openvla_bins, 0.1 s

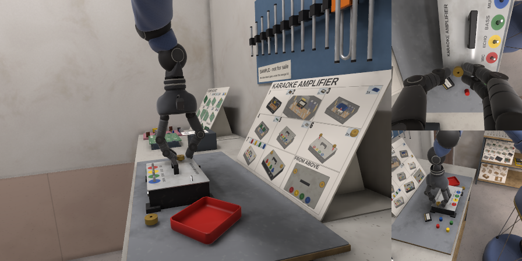R -42 62 692, 8 98 16, -99 10 -12, 24, tips 0 -24 176, 15 23 178, -15 22 178. Base. Camera 252, -7 -98 -16

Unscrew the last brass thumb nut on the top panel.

128 128 128 131 165 134 40 128 128 128 128 128 128 128 128 128 128 128 128
